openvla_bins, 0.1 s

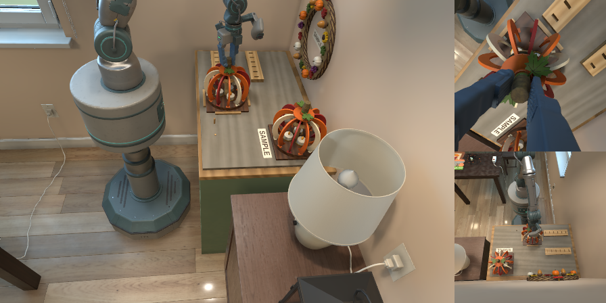R 16 -379 1245, -4 63 77, 84 -40 37, 25. Base. Camera 1755, 6 -63 -77

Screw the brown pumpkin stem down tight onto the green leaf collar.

128 128 128 129 130 131 0 128 128 128
